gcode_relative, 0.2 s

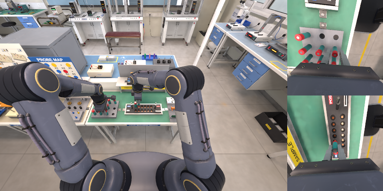R 504 36 90, 0 0 -100, -100 0 0, 17. L 436 268 62, 0 0 -100, -100 0 0, 30. Base. Head 0 50. Camera 51 1 696, 64 0 -77, 0 -100 0

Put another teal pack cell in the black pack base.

T1 G91 G1 X0.2 Y-0.5 Z-10.0 A-0.3 B0.0 C-0.2 S0.3
